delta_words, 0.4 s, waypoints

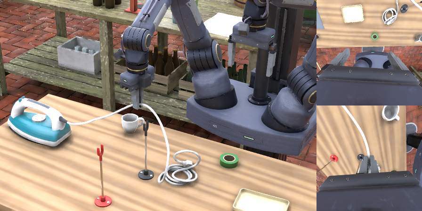R -59 833 1467, 0 100 0, 65 0 76, 6. L 271 658 1384, 0 100 0, -83 0 56, 110. Camera 1036, 0 50 87, 100 -1 0

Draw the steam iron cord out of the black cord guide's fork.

R right 6 down 79 near 7 tipaway 0 close 6 L right 0
